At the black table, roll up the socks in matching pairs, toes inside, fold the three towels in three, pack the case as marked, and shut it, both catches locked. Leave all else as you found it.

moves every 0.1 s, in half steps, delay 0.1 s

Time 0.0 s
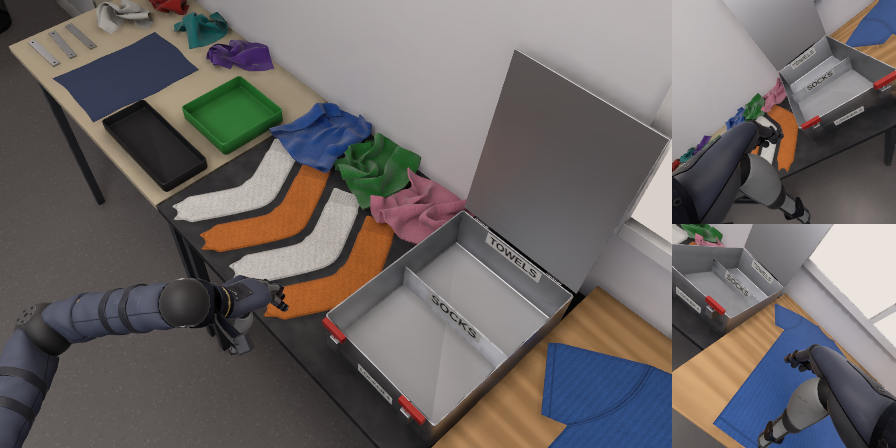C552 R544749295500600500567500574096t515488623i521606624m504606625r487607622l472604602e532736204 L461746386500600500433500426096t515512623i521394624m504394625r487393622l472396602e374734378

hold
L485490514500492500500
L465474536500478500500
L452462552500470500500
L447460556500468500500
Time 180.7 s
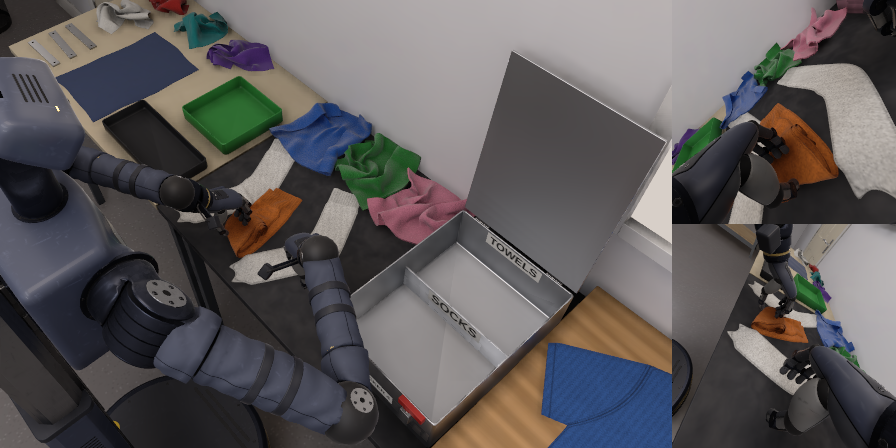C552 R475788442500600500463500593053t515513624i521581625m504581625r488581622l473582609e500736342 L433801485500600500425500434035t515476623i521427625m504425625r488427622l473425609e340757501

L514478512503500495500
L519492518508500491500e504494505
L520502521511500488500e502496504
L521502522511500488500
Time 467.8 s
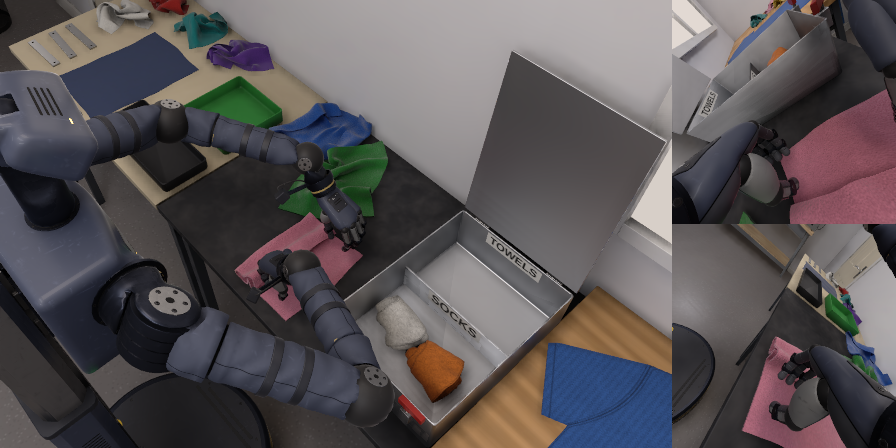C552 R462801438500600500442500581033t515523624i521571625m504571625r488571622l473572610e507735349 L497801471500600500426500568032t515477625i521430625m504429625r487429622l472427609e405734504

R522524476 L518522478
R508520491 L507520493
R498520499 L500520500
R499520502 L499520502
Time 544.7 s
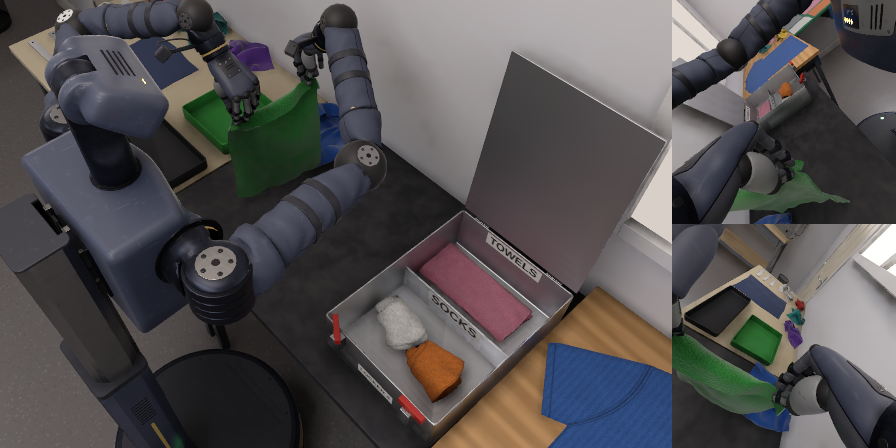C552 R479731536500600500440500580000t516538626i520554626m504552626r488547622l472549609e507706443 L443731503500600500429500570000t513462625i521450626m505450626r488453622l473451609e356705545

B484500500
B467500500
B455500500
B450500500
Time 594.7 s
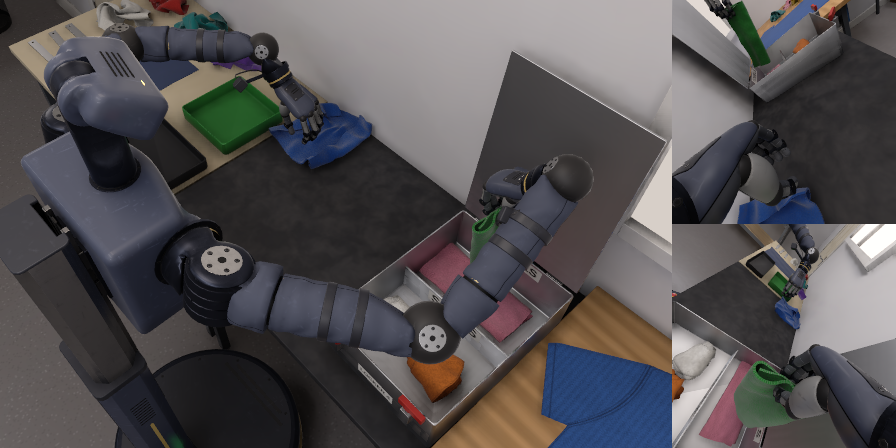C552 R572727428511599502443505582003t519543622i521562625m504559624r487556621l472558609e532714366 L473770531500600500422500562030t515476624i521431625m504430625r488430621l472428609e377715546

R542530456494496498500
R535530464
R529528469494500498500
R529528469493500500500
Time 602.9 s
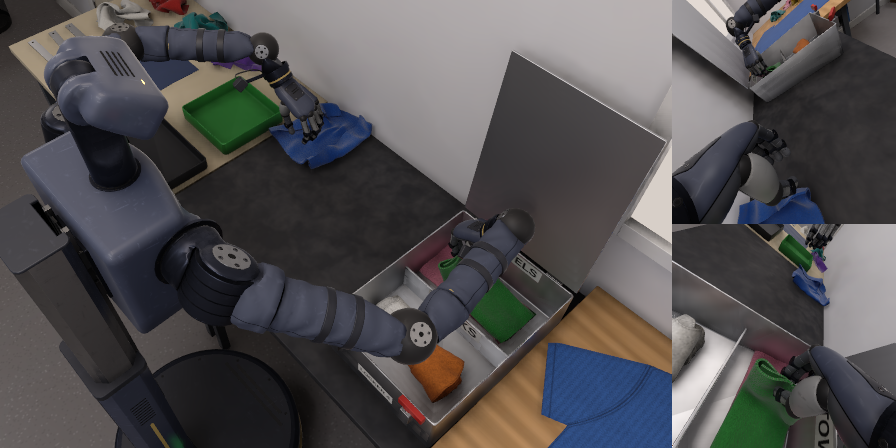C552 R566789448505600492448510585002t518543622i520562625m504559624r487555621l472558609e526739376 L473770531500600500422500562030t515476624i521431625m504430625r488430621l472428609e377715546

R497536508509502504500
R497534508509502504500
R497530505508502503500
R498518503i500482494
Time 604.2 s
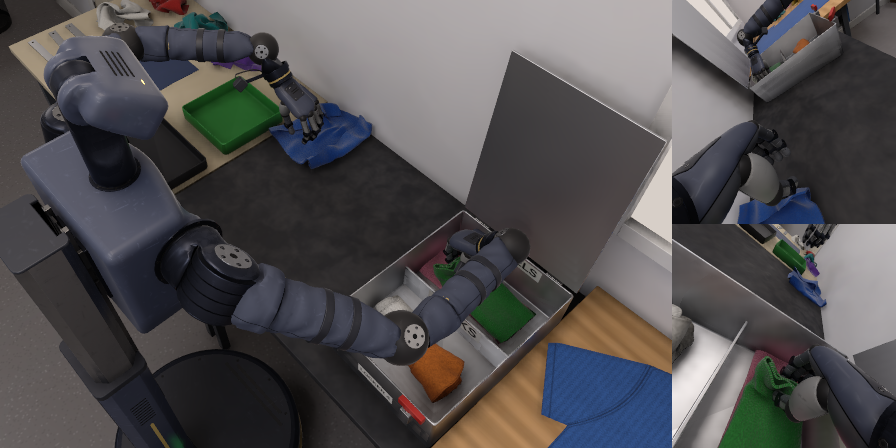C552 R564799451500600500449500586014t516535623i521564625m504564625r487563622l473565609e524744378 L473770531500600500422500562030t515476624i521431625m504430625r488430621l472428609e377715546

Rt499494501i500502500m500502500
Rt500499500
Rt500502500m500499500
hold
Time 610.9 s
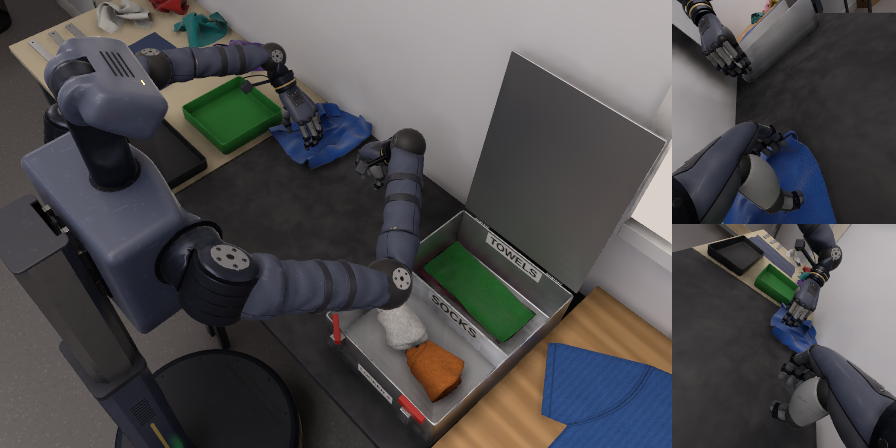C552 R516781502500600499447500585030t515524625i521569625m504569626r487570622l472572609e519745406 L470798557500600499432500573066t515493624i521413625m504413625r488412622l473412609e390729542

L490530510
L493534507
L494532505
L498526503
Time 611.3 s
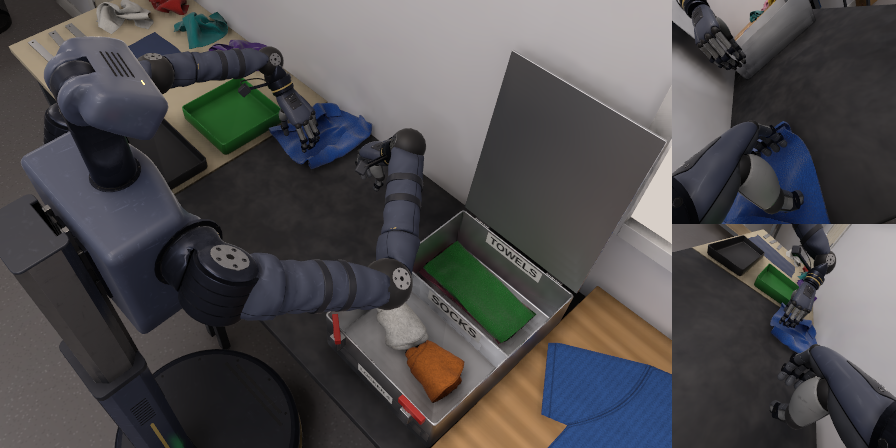C552 R516781502500600499447500585030t515524625i521569625m504569626r487570622l472572609e519745406 L468804560500600499432500573066t515493624i521413625m504413625r488412622l473412610e391732540

L499520502
L500516500
L500514500
L500510500
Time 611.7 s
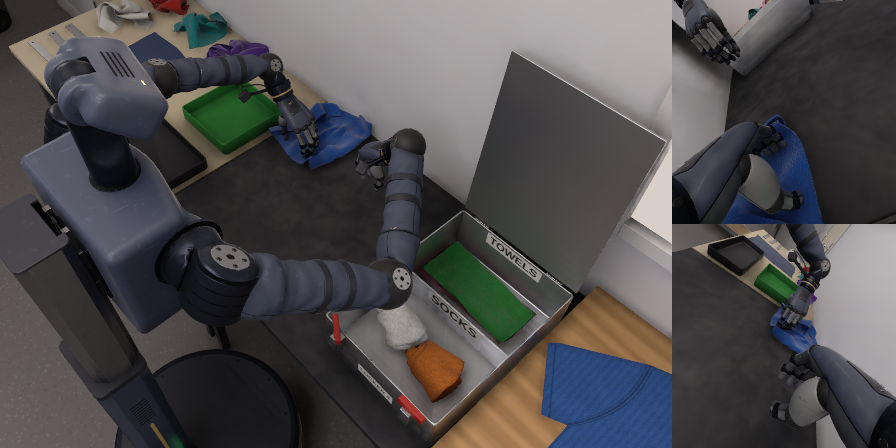C552 R516781502500600499447500585030t515524625i521569625m504569626r487570622l472572609e519745406 L467809560500600499432500573066t515493624i521413625m504413625r488412622l473412610e393735539

hold
hold
Lm499500501
L500504497
L500504483t500501501
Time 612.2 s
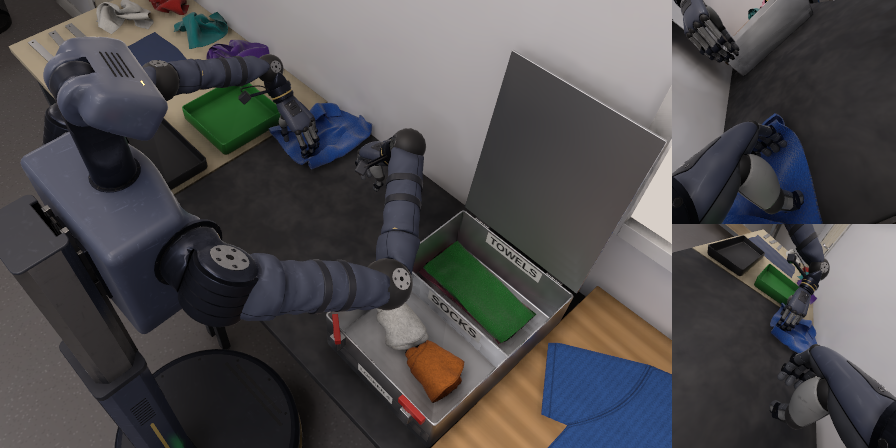C552 R516780502500600500447500585030t515524625i521569625m504569626r487570622l472572609e519745406 L467810560500600499432500573066t515493624i521413625m504413625r488412622l473412610e394735539

L500506466t501500500
L499506456e473496508
L499506453m500498500
L501506452
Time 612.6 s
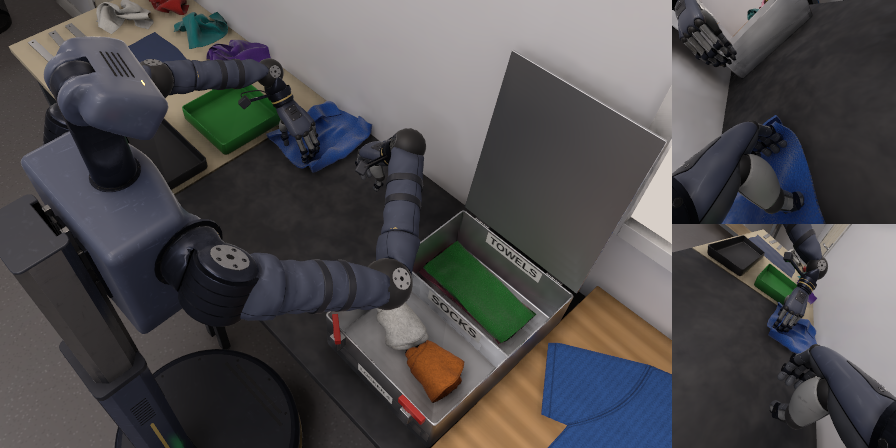C552 R516781502500600499447500585030t515524625i521569625m504569626r487570622l472572609e519745406 L468809555500600500432500573066t515495624i521413625m503414625r488412622l473412610e389735540

L499506453m501498500
L490506452
L478506448m501498500
L472504446t501499501
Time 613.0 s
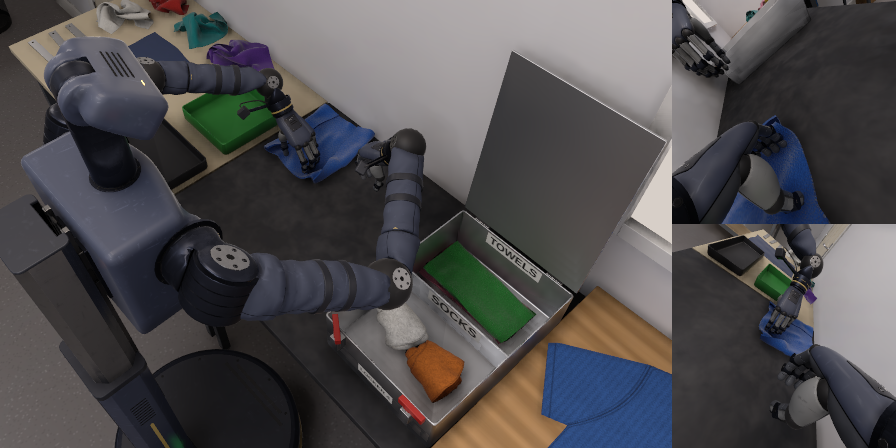C552 R516781502500600499447500585030t515524625i521569625m504569626r487570622l472572609e519745406 L467810545500600500432500573066t515494624i521413625m504413625r488412622l473412610e384734541

L469504447
L464506450t500498501i501500500e461490504
R500500500 L458506456t500499500r500502500l500501500
L454506461t501495500i500503500m500501500r500505500l500504500
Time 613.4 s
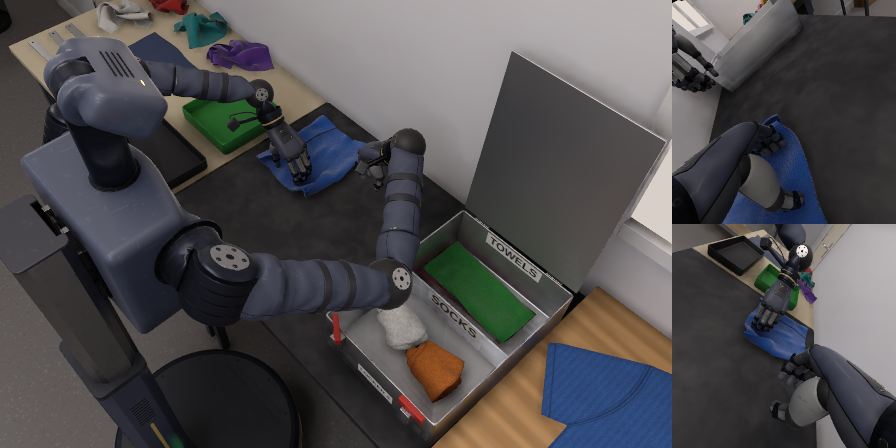C552 R516780502500600499447500585030t515524625i521569625m504569626r487570622l472572609e519745406 L462809534500600500432500573067t515494625i521413625m504412625r488412622l473412610e376733542

L454506461t501491499i500505500m500503500l500503499
L454504461t501488499i500507500m500504500r500503500
L454504458t501492499i500506500m500505500r500504500l499501498
L455506459t501496500i500505500m500505500r500506500l499504499
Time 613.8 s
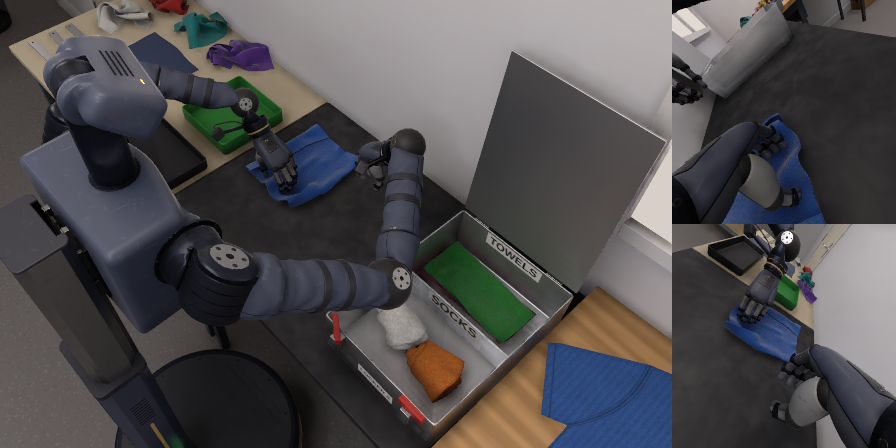C552 R516781502500600499447500585030t515524625i521569625m504569626r487570622l472572609e519745406 L453809526500600500432500573055t514486624i521417625m504415625r488417622l473417610e366731542

L455504459i500504500m500505500r500507500l500506500
L454504461m500504500r500506500l500506500e464486499
L456504462t501500500i500502500r500505500
L471504475m500502500l500503500
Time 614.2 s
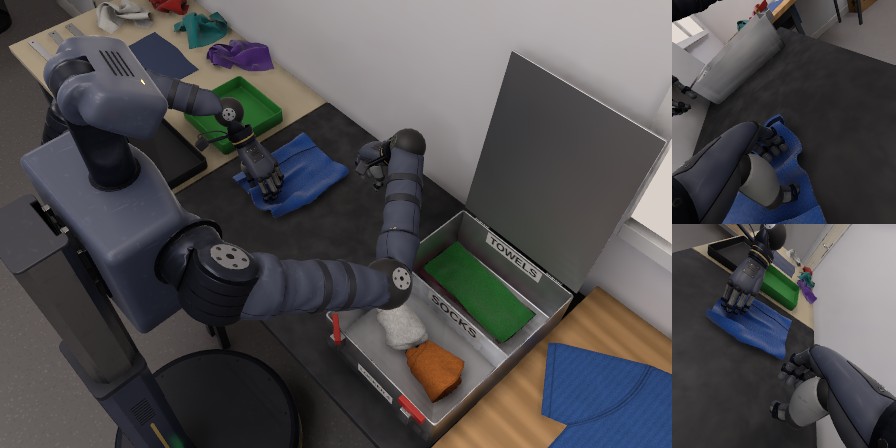C552 R516781502500600499447500585030t515524625i521569625m504569626r487570622l472572609e519745406 L444810518500600500432500573045t514482624i521422625m504421625r488424622l473423609e358729541

Li500501500r500502500
Lr500502500l500502500
Li500501500
Lm500501500
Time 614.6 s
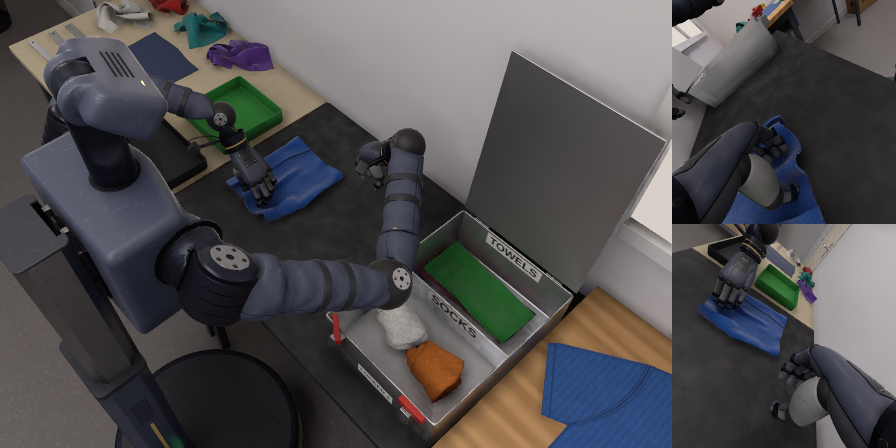C552 R516780502500600499447500585030t515524625i521569625m504569626r487570622l472572609e519745406 L441810515500600500432500573044t515482624i521424625m504423625r488428622l472426609e356728541

Rt501500500i500501500
Rt515506500i500511501m500505501r500501500
Rt540524492i502535497m500521505r499512502l499504500
Rt549544477i504559482m500549499r498534501l495516498 Ll500501500
Rt534557462i505556474m500564485r496557487l490537488
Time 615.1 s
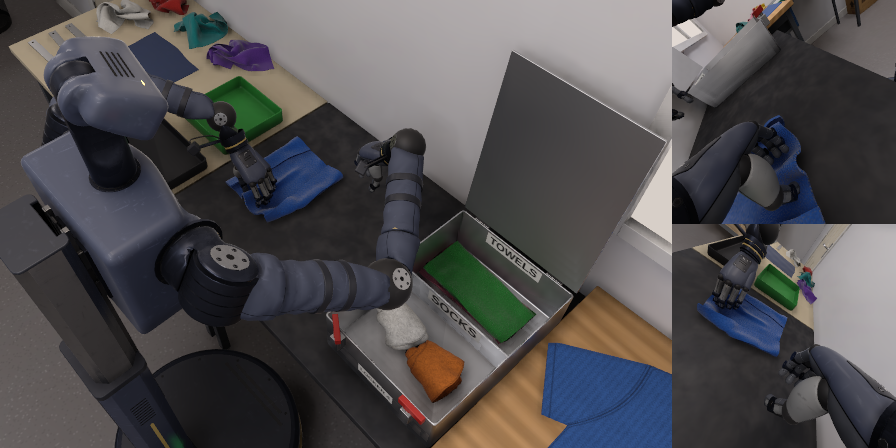C552 R516780502500600499448500585034t534532624i522585626m504577628r487573623l472573609e519745406 L441810515500600500432500573044t515482624i521424625m504423625r488429622l472427609e356728541

Rt500558456i503535477m501556474r497553479l490541481
Rt487537471r498532481l494527483
Rt490514490m500511491r499511491l498512490
Rt497500502i501497503m500495504r499505495
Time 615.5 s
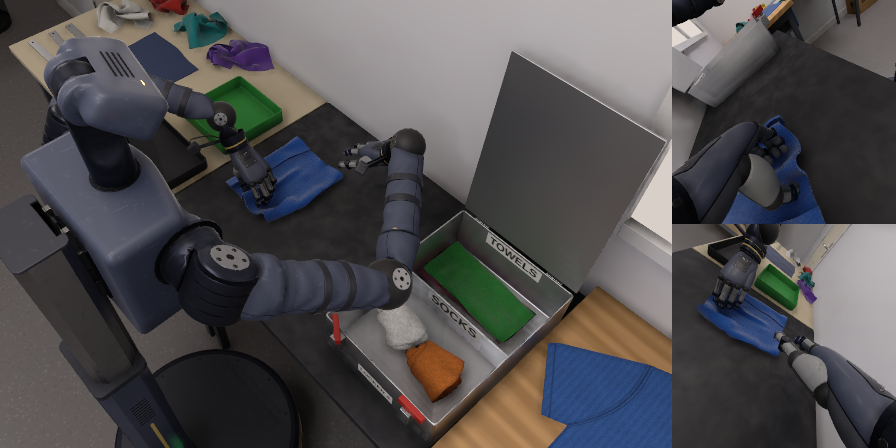C552 R516780502500600499447500585030t562600576i526641600m504648607r483636606l461616593e519745406 L441810515500600500432500573044t515482624i521424625m504423625r488429622l472428609e356728541

Rt496492510i502488511m500448522r501477514l500495504
Rt489486515i502476518m501402499r505423511l506456516
Rt478482515i502479514m501407456r507402472l515423494
Rt476488509i501481510m500449443r505433443l516432459
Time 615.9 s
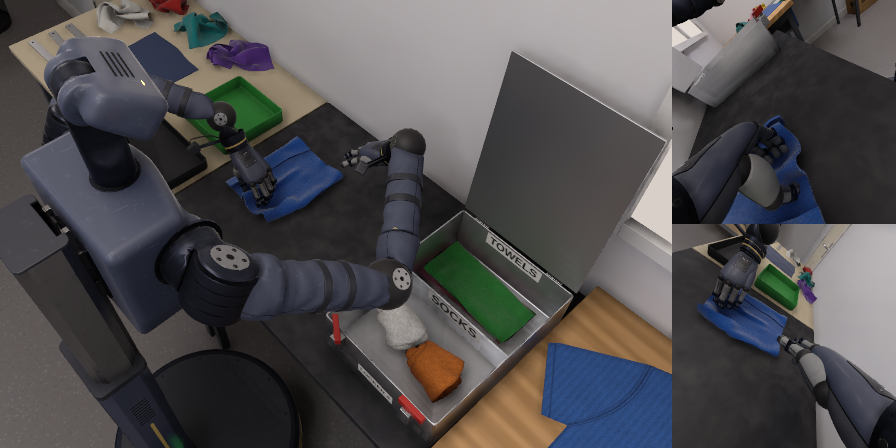C552 R516780502500600499447500585002t557593586i528628611m506590626r485604620l462605600e519745406 L441810515500600500432500573044t515482624i521424625m504423625r488429622l472428609e356728541

Rt481495503i500490505r502479448l517469452
Rt488494500m500499489l505496475
Rt490495500m500500493l499500491
R493500500t499493496m500501495l500501498 L496500499t501498500i500502500m500502500
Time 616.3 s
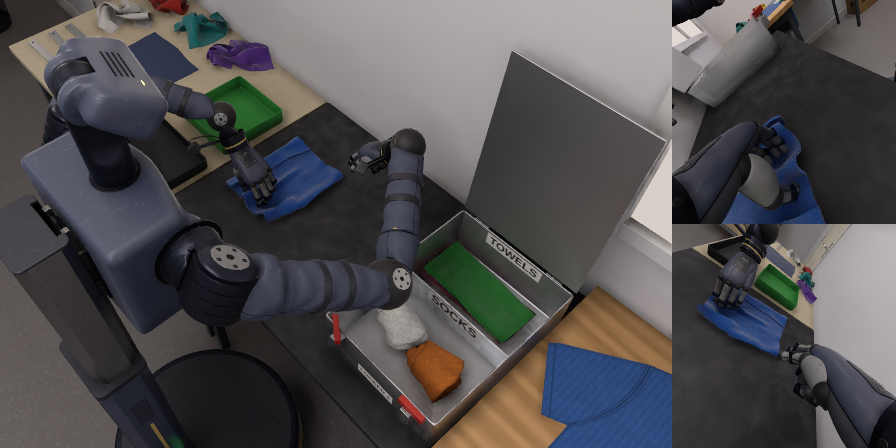C552 R516780502500600500448500585000t535587600i529610621m505540569r490538560l478537558e519745406 L441810515500600500432500573044t515483624i521424625m504423625r488429622l472428609e356728541

R463502497490498493500t500492499l500500498 L496482499t501488499i500507499m500504500
R431504494482496487500t499496499e499490519 L496462502t502477495i500512498m500507499r500501500
R413500496477494484500t499497499 L497460518502500501500t503471491i500516496m500509498r500502500l500502500
R410502493477496484500 L496472531503500502500t502477492i500514497m500510498r500505500l500504500
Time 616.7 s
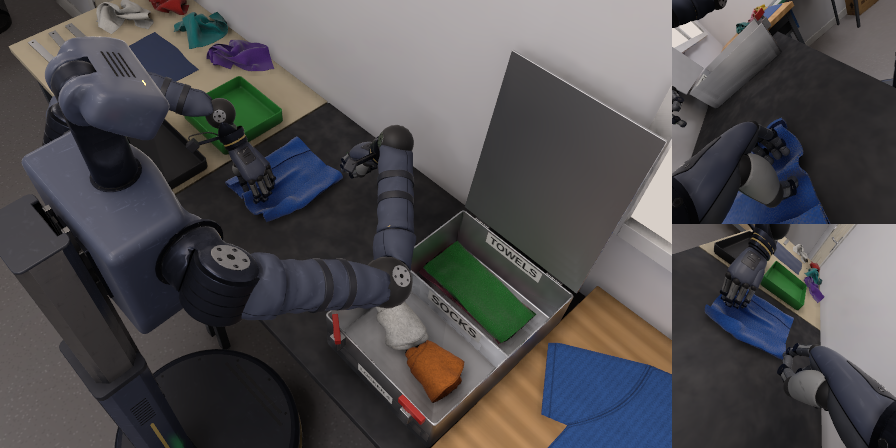C552 R509781501504600493446508584000t533580594i529610621m505541564r490538559l478537555e519744408 L441806515500600500432500573026t516471623i521431624m504427624r488429622l472428609e354726541

R410504493476496486500 L496482541503500502500t498512505i500496503m500500502r500503500
R412504493476496486500 L496486541502500504500t498518508i500494504m500501503r500504500l500504500
R412502493476494486500 L499494536504500505500t499511505i500496502m500498502r500505500l500505500
R417504493476494486500 L502502528t500505501m500503500r500502500l500501500
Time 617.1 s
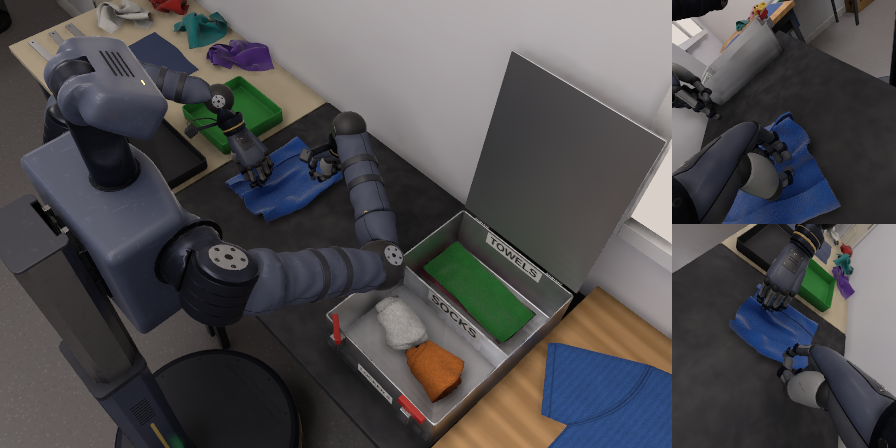C552 R490782498516596476446529579000t533578594i529610621m505541564r490538559l478537555e515743417 L439801523498600502432497573017t515466623i521436625m504433625r488434622l472432609e353724542

R448504498 L503504517
R481504499495500497500 L501502506502500501500
Lr500499500
hold
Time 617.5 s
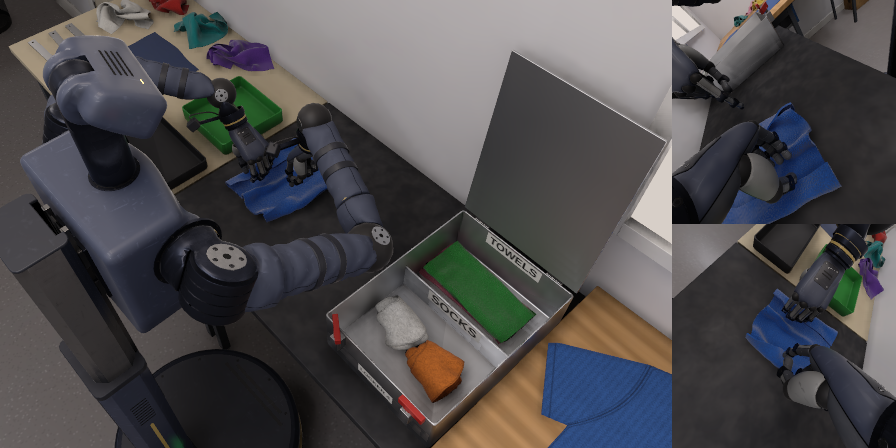C552 R479782497524591467447541574000t533578594i529610621m505541564r490538559l478537555e511742425 L439801527496600503432495573020t515471624i521436625m504436625r488436622l472433609e354724542

hold
hold
R480516511495498497500 L500506510502500501500
R464532521490496493500 L502510521503500502500
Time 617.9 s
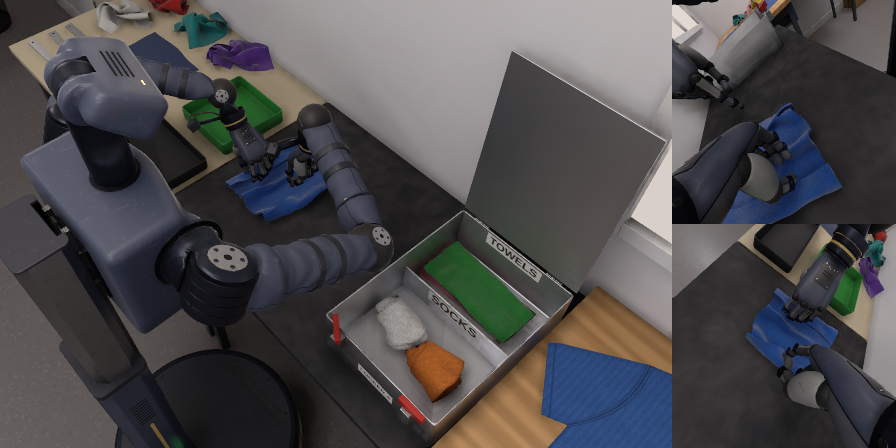C552 R479782497524591467447541574000t533578594i529610621m505541564r490538559l478537555e511742425 L440801527496600504432494573020t515471624i521436625m504436625r488435622l472433609e354724542

R455540527489494492500 L503512527503500502500
R457538526491496492500 L502514526503500502500
R470534515 L501516516
R481530506498498499500 L503516507
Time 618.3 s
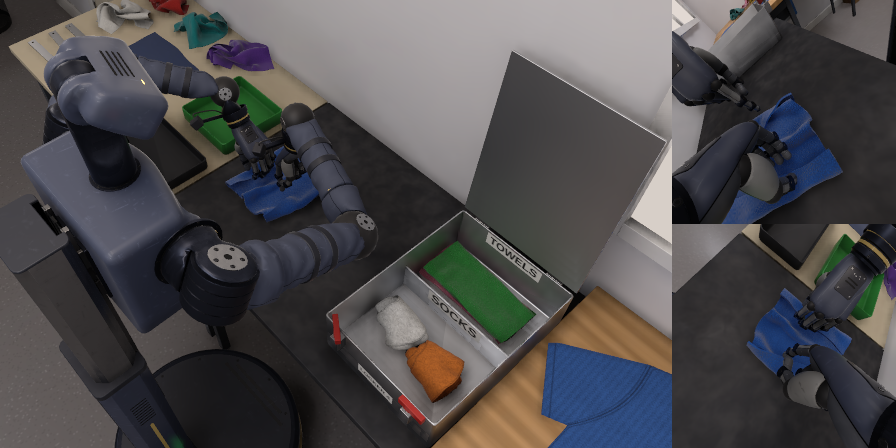C552 R471790502530587461447549569000t533578594i529610621m505541564r490538559l478537555e503743433 L440804532494600506432492573020t515471624i521436625m504436625r488435622l472433609e356725542

R491528503 L503516502
R491526503 L502516501
R494522501 L500518503
R497518500 L499516504
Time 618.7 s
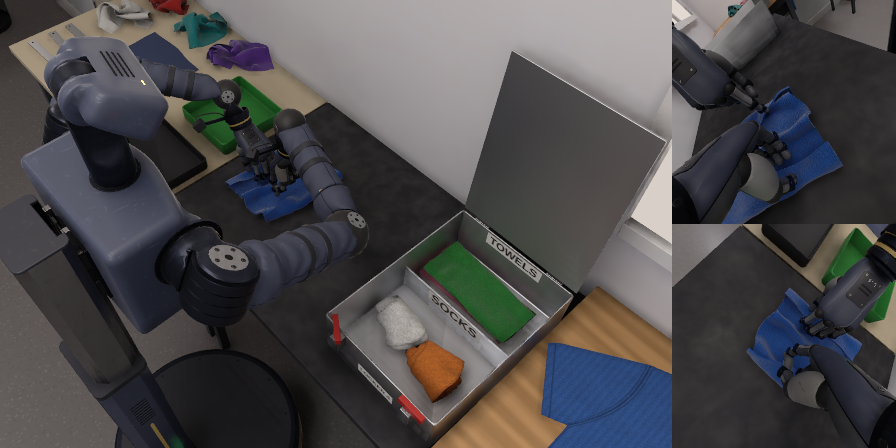C552 R468796503531586460447550568000t533578594i529610621m505541564r490538559l478537555e500745435 L440807533494600506432491573020t515471624i521436625m504436625r488435622l472433609e357726542

R503516500 L500510503
R504514498
R508508491 Li500499500
R513504485 Lt499500501
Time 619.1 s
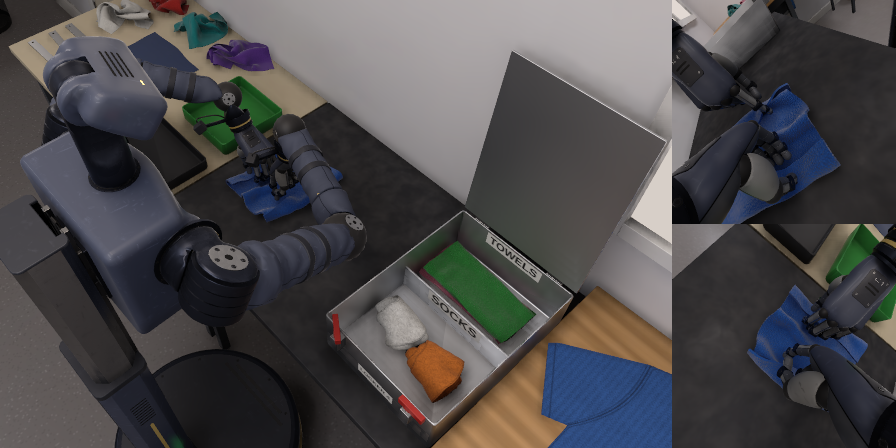C552 R468799503531587460447550568000t533578594i529610621m505541564r490538559l478537555e499747434 L440809534494600506432491573019t516471624i521437625m504436625r488435622l472433609e358727542

R518502481 Lm500499501
R519500479
R519500479 Li501498501m500498501
R518502481
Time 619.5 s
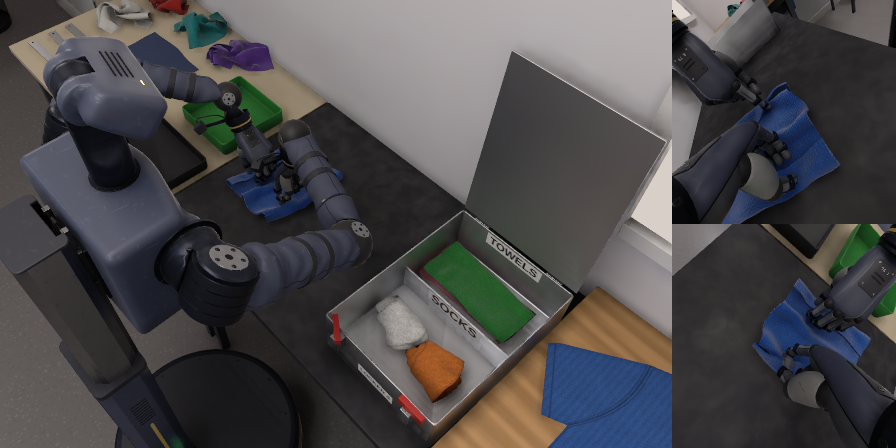C552 R471800499531587461447550568000t533578594i529610621m505541564r490538559l478537555e502747430 L440809534494600506432491573019t516471625i521437625m504437625r488435622l472433609e358727542

R518502481
R518502481 Lt498500500
R519502479
R516500480 Li500498501
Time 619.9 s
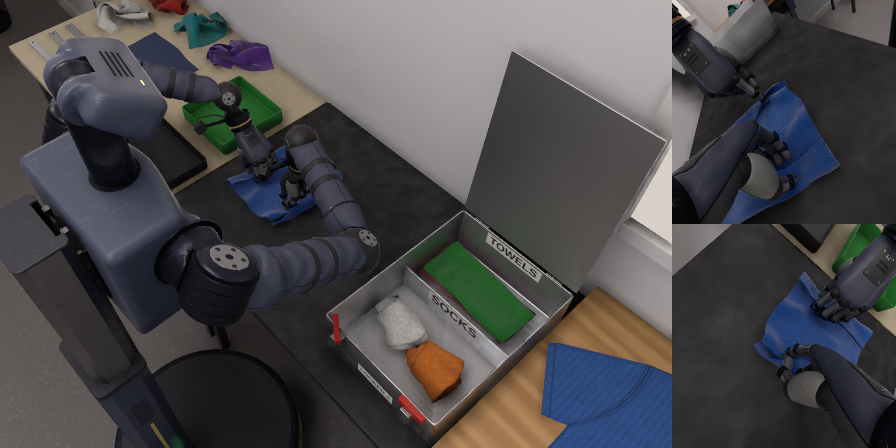C552 R475800495531587461447550568000t533578594i529610621m505541564r490538559l478537555e506748426 L440809534494600506432491573019t515470625i521436625m504436625r488435622l472433609e358727542

R511500488 Lt499501500
hold
Li500497500m499498500
hold
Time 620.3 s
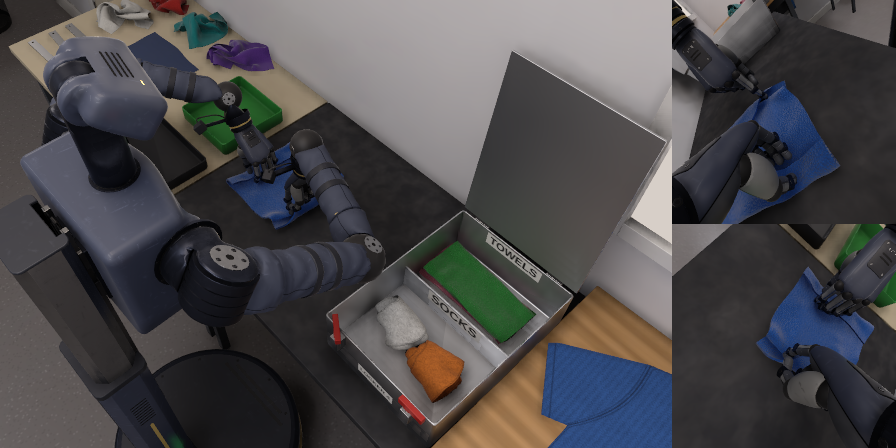C552 R478800492531587461447550568000t533578594i529610621m505541564r490538559l478537555e508748423 L441809534494600506432491573019t515470625i521437626m504436625r488435622l472433609e358727542

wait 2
Li500497501
R505502496 Lt500501500m500499501
R514506488
R518512481
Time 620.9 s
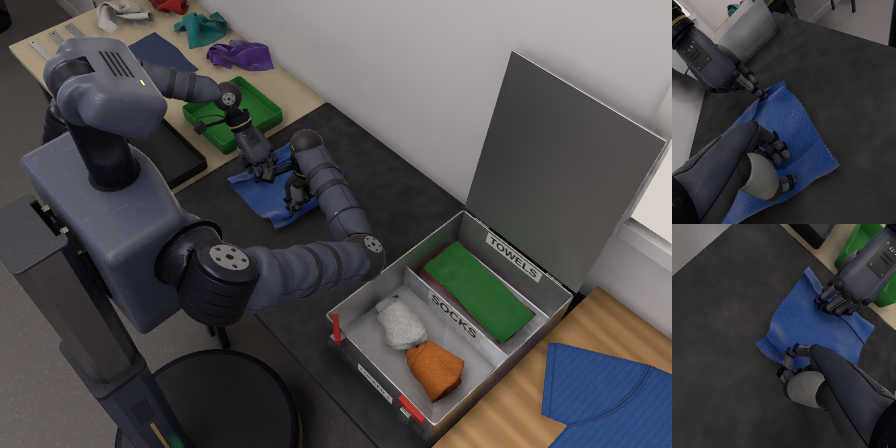C552 R478800492531587460447550568000t533578594i529610621m505541564r490538559l478537555e508748423 L440809534494600506432491573020t515470624i521436625m504435625r488435622l472433609e358727542

R518514481
R515512481 Lt500502500
R518508481
R521502480 Lm501499501
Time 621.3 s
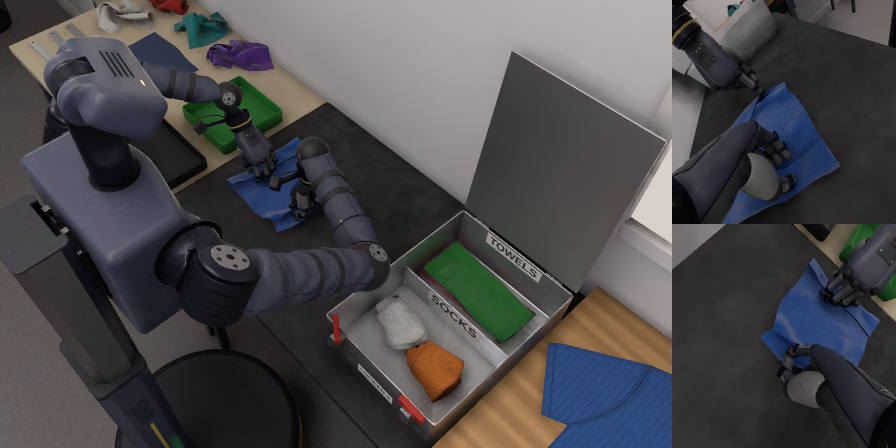C552 R481803488531587461447550568000t533578594i529610621m505541564r490538559l478537555e510749418 L441809534494600506432491573020t515471624i521436625m504435625r488435622l472433609e358727542

R522500479 Li500498500
R522502479
R524502480
R517500485
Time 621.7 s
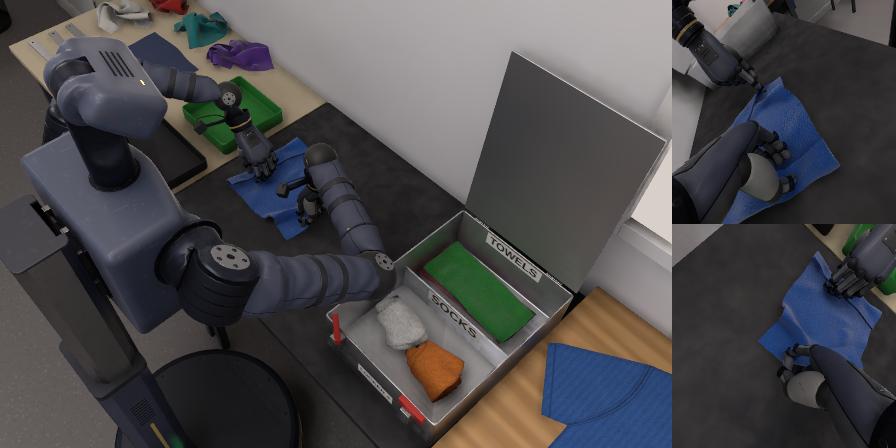C552 R486803483531587461447550568000t533578594i529610621m505541564r490538559l478537555e513749413 L441809534494600506432492573020t515471624i521436625m505436625r488435622l472433609e358727542

hold
Lm499499501
Li500498501
Ri500499501
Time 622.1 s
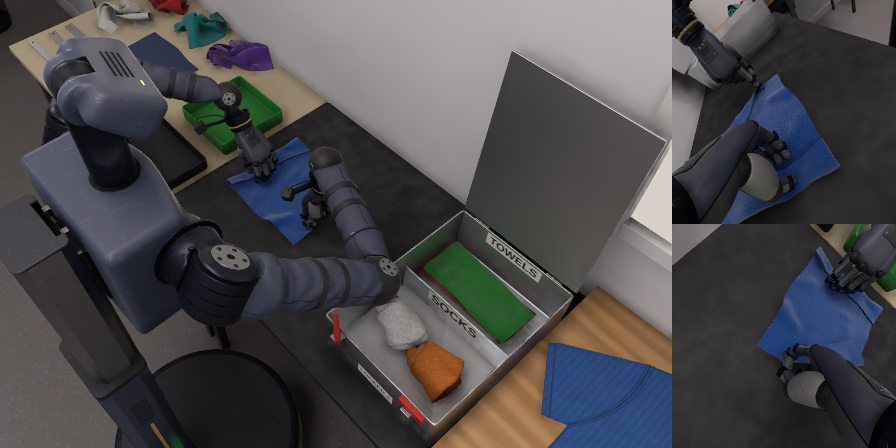C552 R488803481531587461447550568000t533578594i529610621m505541564r490538559l478537555e514749411 L441809534494600506432492573020t515471624i521436625m504436626r488435622l472433609e358727542

hold
Lt500500501
R495496507e503492507 Lm500498500
R492490511
R494492520
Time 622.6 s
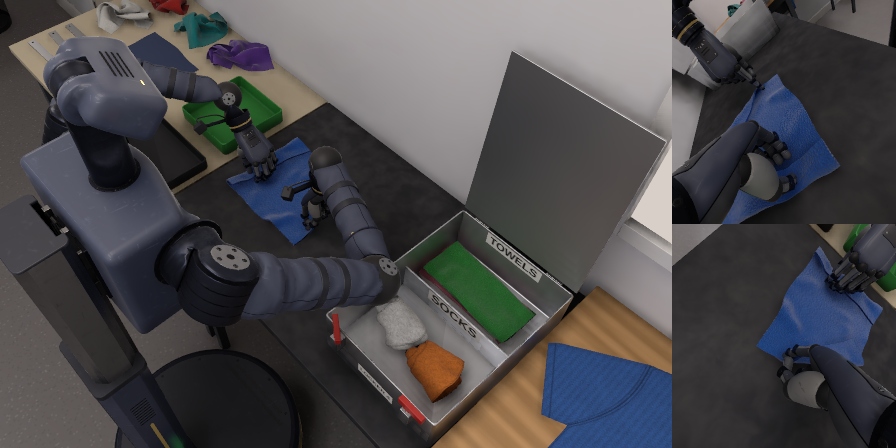C552 R488802482531587461447550568000t533578594i529609622m505541564r490538559l478537555e514749412 L441809534494600506432492573020t515471625i521436625m504436625r488435622l472433609e358727542

R499498526i500501499 Lt500501500
R504502529
R505502528
R513502526
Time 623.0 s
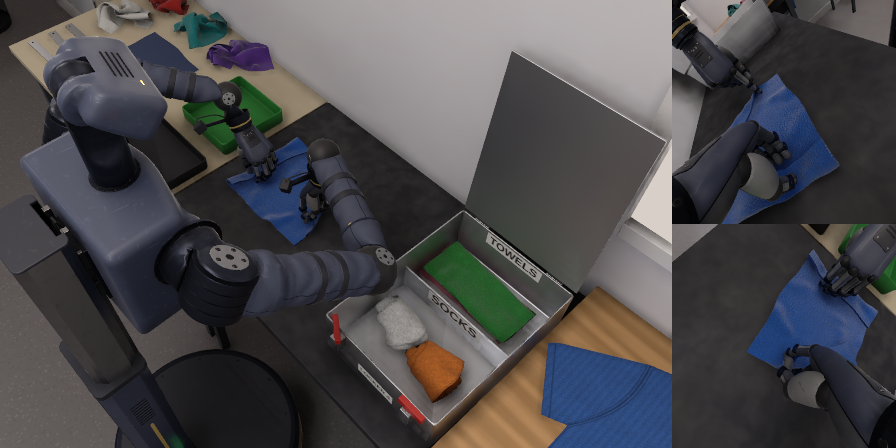C552 R487802487531587460447550568000t533578594i529610621m505541564r490538559l478537555e513748416 L441809534494600506432491573020t515470625i521436625m504435625r488435622l472433609e358727542

R519500525502502501500 Lt500501500
R524500524503502502500
R524502524
R524502524503502500500
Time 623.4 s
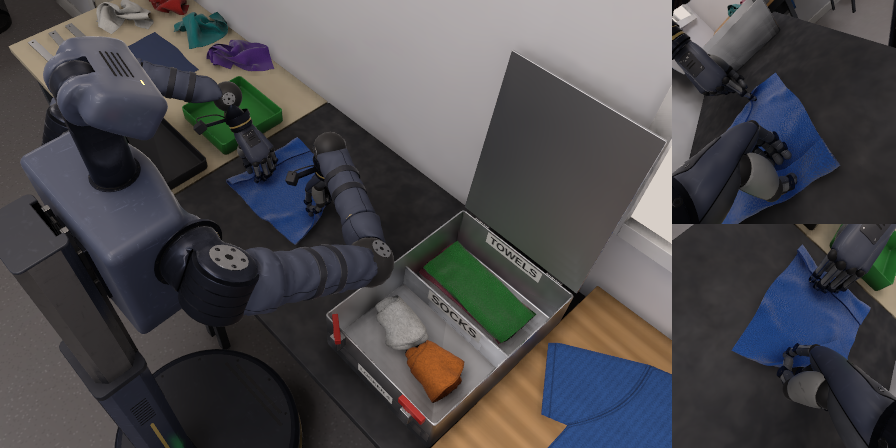C552 R491802492530587461447549569000t533578594i529610621m505541564r490538559l478537555e511746420 L441809534494600506432491573020t515471625i521436625m504435625r488435622l472433609e358727542

R524502524503502500500 Lt500501500
R526502525 Lm501499501
R526502525503500502500
R528500527
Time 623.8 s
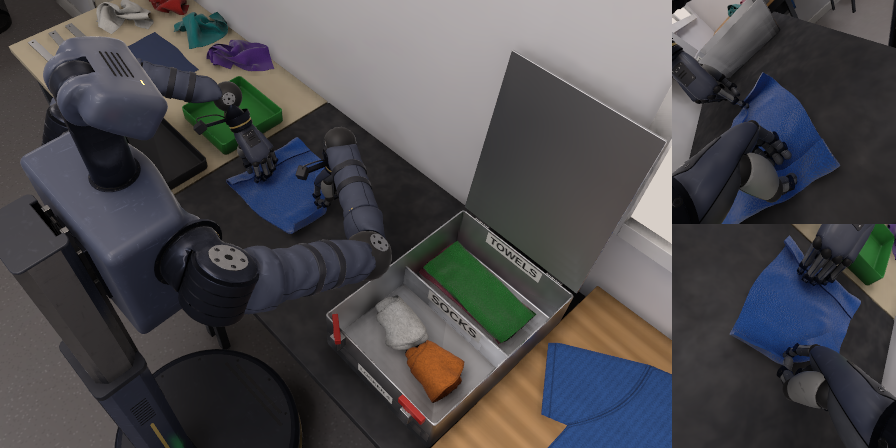C552 R496802497529588462448548570000t533578594i529610621m505541564r490538559l478537555e510745423 L441809534494600506432491573020t515471624i521436625m504435625r488435622l472433609e358727542

R531500526502502501500 Lt500501500m500499501
R529502528502502501500
R529502528
R529502528503500502500 Lm499499500
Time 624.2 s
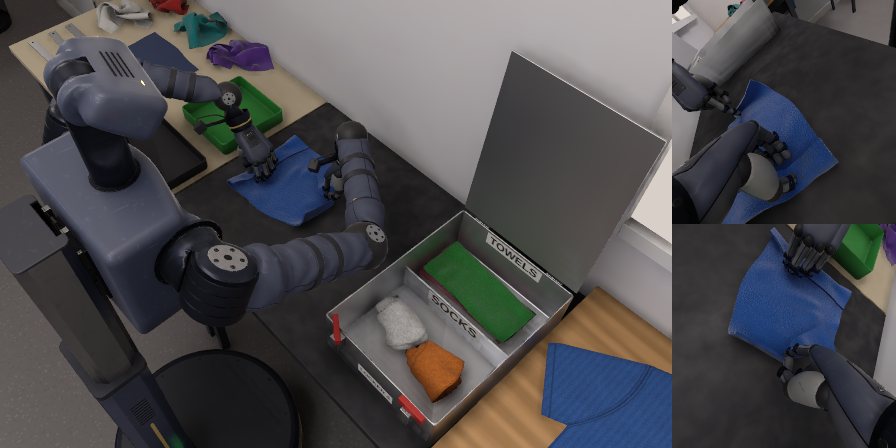C552 R502802503527589463447546571000t533578594i529610621m505541564r490538559l478537555e508743427 L441809534494600506432492573020t515471624i521436625m505436626r488435622l472433609e358727542

R531500526
R531500526503502500500
R531500526503502500500
R530502516
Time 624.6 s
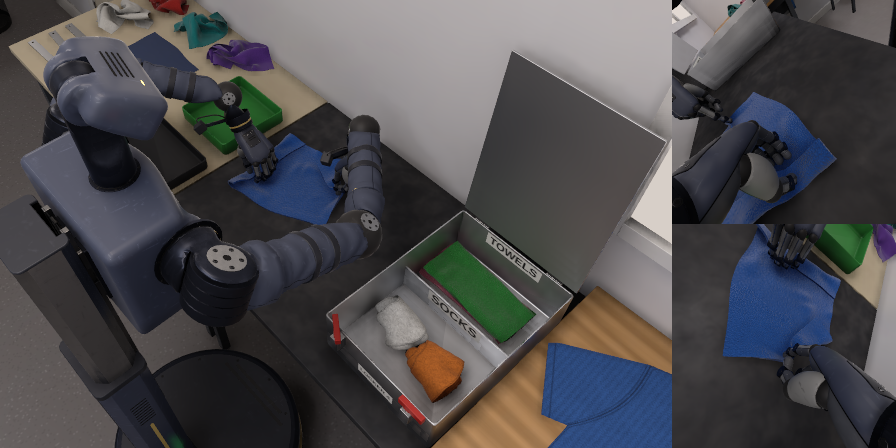C552 R508802509526590464447545572000t533578594i529610621m505541564r490538559l478537555e506740433 L441809534494600506432492573020t515471624i521436625m504436625r488435622l472433609e358727542

R533502506503500502500
R534500500 Li500499500
R536500498503500502500
R533500498
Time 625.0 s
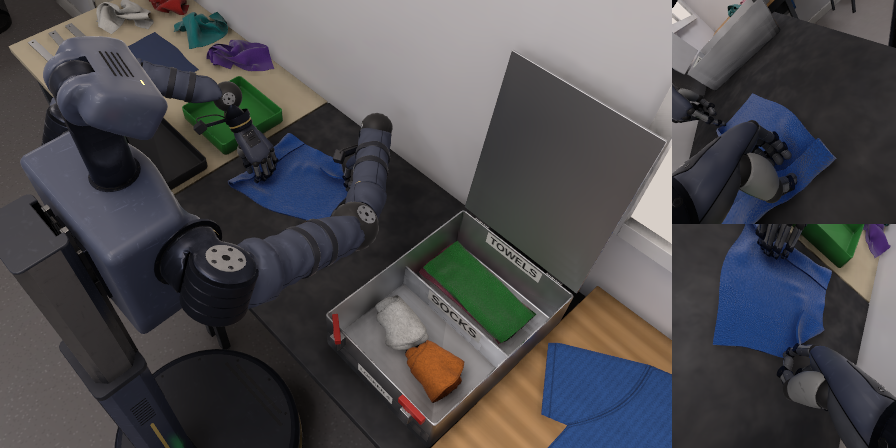C552 R515803511525590465447543573000t533578594i529610621m505541564r490538559l478537555e504738435 L441809534494600506432492573020t515471624i521436625m504436625r488435622l472433609e358727542

R531500497503500502500
R528494491506500502500
R528486481508500503500
R524482476507500505500 Lm501499501
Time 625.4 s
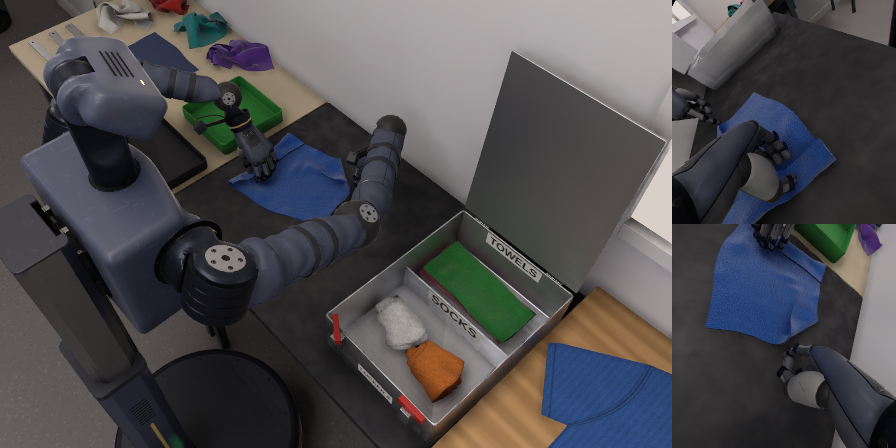C552 R521802510523592468446540575000t533578594i529610621m505541564r490538559l478537555e506737434 L441809534494600506432492573020t515471624i521436625m504436625r488435622l472433609e358727542

R520480478507500507500
R508470479512500511500e534502451
R493456478516500511500 Lm500499501
R486448475518500513500
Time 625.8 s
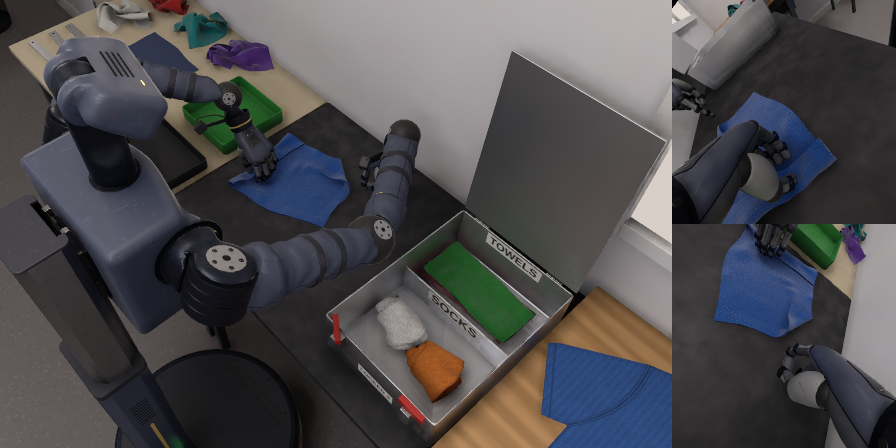C552 R525797505518595474445531577000t533578594i529610621m505541564r490538559l478537555e513738425 L441809534494600506432492573020t515471624i521436625m505436625r488435622l472433609e358727542

R484450477517500514500
R490470486510500510500 Li500498501
Lt500500501
R499500502
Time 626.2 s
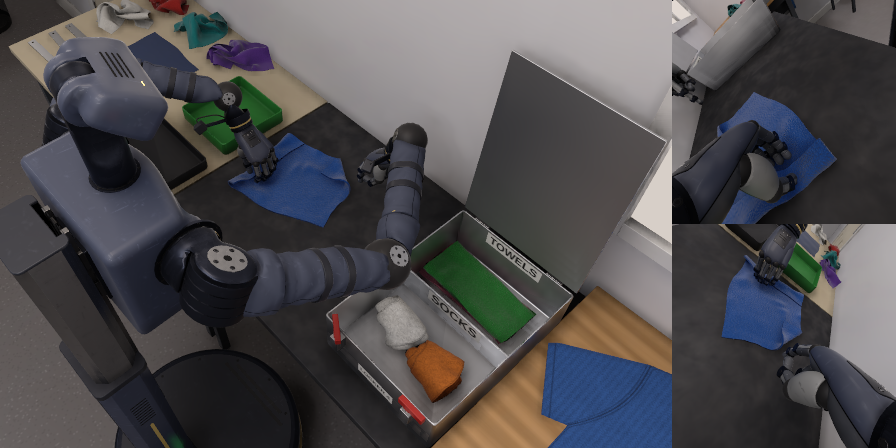C552 R522788501511598486442518580000t533578594i529610621m505541564r490538559l478537555e519740414 L441809534494600506432491573020t515471624i521436625m504436626r488435622l472433609e358727542

Lm499498500
R495502504 L497502500
R468506524495500497500 L497484500498500499500
R438510544490500493500 L501466498497500498500
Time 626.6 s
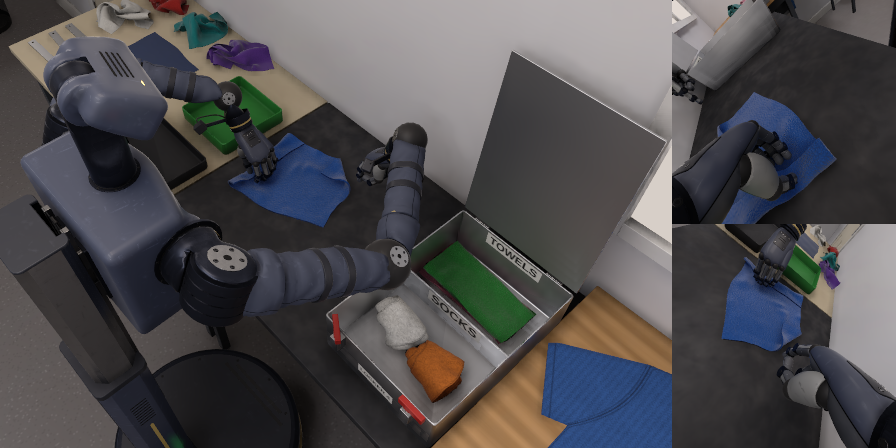C552 R521788502510598486442518580000t533578594i529610621m505541564r490538559l478537555e518740414 L441809534494600506432491573020t515470625i521436626m504435625r488435622l472433609e358727542

R421508554489500492500 L520468492495500497500t500501500i500500499m500501500
R423510554489500492500 L540484481495500497500i500501500
R439520545492500494500 L552494475495500497500i500501500e538506505
R452530537496500495500 L553496476496500495500t500500499i500501500
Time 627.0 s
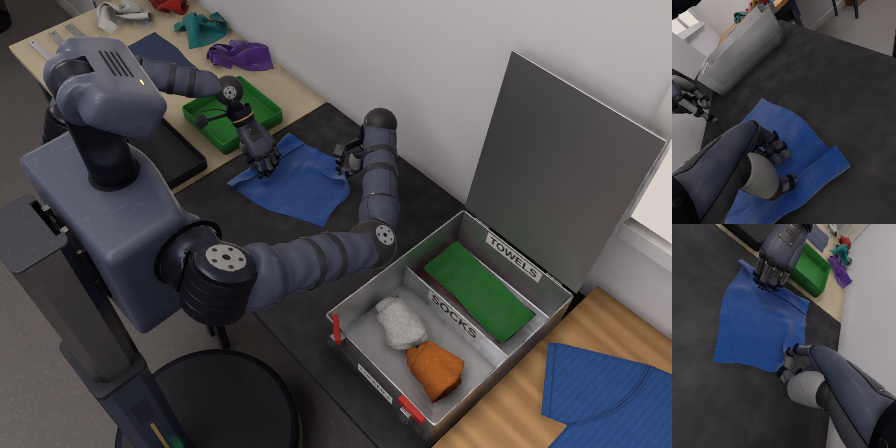C552 R507790511515596478443527578000t533578594i529610621m505541564r490538559l478537555e511739426 L444804532497600503432495574021t515471625i521435626m504435625r488435622l472433609e359727542

R458534532498500496500 L539504483496500495500
R459532530497500498500 L521512488
R474528521 L512516494
R487526508 L512516494498500499500
